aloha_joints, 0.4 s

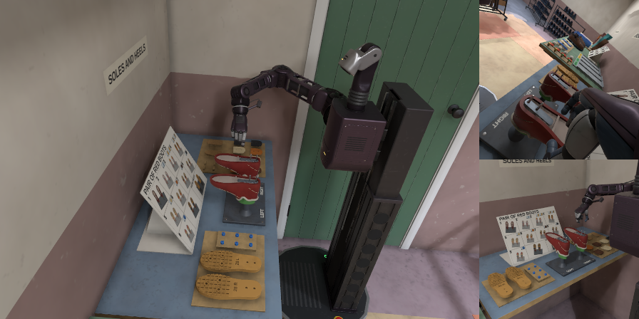R joints 99 52 -99 108 122 -60 -41, 425 -104 982, -8 0 -100, -1 100 0, 27, tips 13 12 92, 13 68 93, 5 36 62, -9 34 55, -18 33 49. Torso joints 629. Base. Camera 416 1044 1676, 1 -83 -56, -100 -6 6
[1.736, 0.903, -1.727, 1.887, 2.127, -1.050, -0.719, 0.34, 0.013, 0.012, 0.092, 0.013, 0.068, 0.093, 0.005, 0.036, 0.062, -0.009, 0.034, 0.055, -0.018, 0.033, 0.049, 0.629, 0.000, 0.000, 0.000]

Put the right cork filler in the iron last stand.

[1.665, 0.996, -1.680, 1.684, 2.120, -1.123, -1.050, 0.43, 0.013, 0.007, 0.093, 0.013, 0.072, 0.094, 0.005, 0.037, 0.062, -0.009, 0.034, 0.054, -0.017, 0.033, 0.050, 0.630, 0.000, 0.000, 0.000]
